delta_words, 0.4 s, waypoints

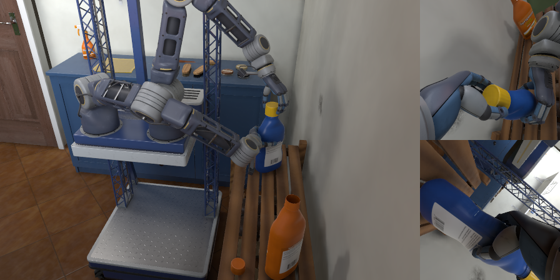R 217 634 1039, 85 26 45, -47 0 88, 56, tips 12 6 105, 18 74 106, 4 76 105, -10 76 102. L 223 508 1040, 0 100 -1, -69 0 72, 43, tips 14 -7 104, 17 -63 106, 3 -63 106, -11 -55 102. Camera 768, 0 52 85, 100 0 0

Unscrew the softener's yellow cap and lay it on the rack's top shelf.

R right 0 tipaway 0 close 15t503546485i499473495m501484497r501491500 L up 20 tipaway 0 close 15t500484499i499510498m500506499r501500500
